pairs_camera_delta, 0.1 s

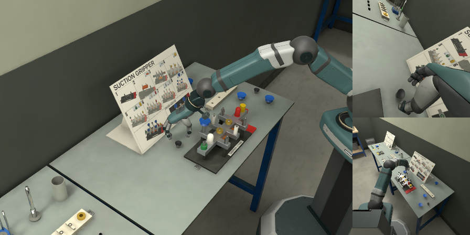R 10 68 1560, 6 78 62, -100 4 4, 54, tips 15 12 124, 24 81 126, 6 81 126. Base. Camera 1906, 5 -78 -62

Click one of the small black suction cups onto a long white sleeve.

position x=+0 y=+2 z=+1 rotation rx=-0.1 ry=-0.1 rz=+0.1 thumb thumb_x=+0 thumb_y=+0 thumb_z=+0 index index_x=+0 index_y=+0 index_z=+0 middle middle_x=+0 middle_y=+0 middle_z=+0 | base forward=+0 left=+0 turn_left=+0.0
